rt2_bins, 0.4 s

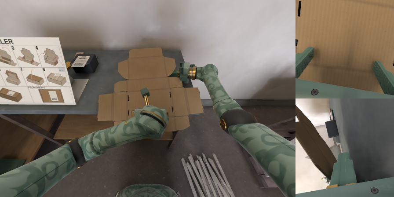R 692 -108 56, 28 93 -23, 0 -24 -97, 0. L 449 -9 35, 63 1 -78, 0 -100 -1, 110. Base. Head 0 52. Camera 185 -1 466, 62 0 -78, 0 -100 0

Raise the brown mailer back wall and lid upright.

0 128 128 128 128 128 128 255 175 129 133 128 95 128 0 128 128 128 128 128
